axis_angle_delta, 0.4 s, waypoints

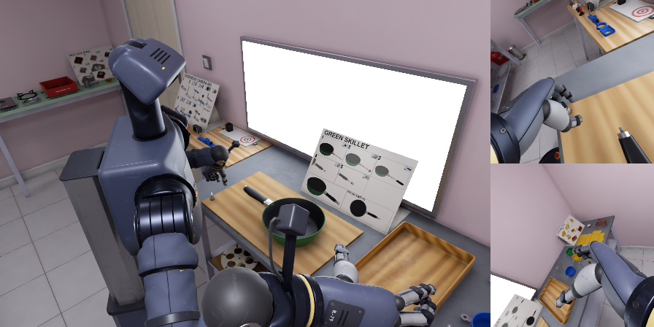R 371 -467 570, 64 67 -38, 68 -72 -12, 96, tips 15 -12 123, 21 106 124, 4 106 125, -13 107 122, -28 104 102. L 228 494 104, 23 6 -97, 55 -83 8, 18, tips 15 -24 125, 15 -70 126, 6 -44 74, -10 -40 66, -21 -39 59. Camera 157 -747 949, 12 84 -53, 98 -19 -7

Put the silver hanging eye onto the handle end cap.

right position: -0.1 0.0 0.0; rotation: 0.35 -0.41 -0.84 0.1
left position: -2.1 0.5 -0.2; rotation: -0.36 0.54 0.76 25.4; gripper: 1.8; thumb: 0.0 0.1 0.0; index: 0.0 0.0 0.0; ring: 0.0 0.0 0.0; little: 0.0 0.0 0.0
